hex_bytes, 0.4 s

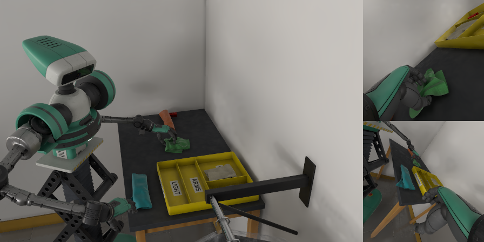R -250 924 976, 11 97 24, 43 -26 86, 68, tips 15 5 125, 21 88 125, 4 89 126, -13 89 122, -27 89 109. L -92 1037 1702, 40 92 1, -92 40 -1, 37, tips 15 -21 124, 21 -73 126, 4 -73 126, -13 -73 121, -28 -74 109. Base. Camera 1069, -1 47 88, 100 3 0

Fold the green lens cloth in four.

80080080080080080049A8008008008008008008008008008008008008008008007FB80F7ED8008008009D0800800800800800800800800800800800800800800800800800800
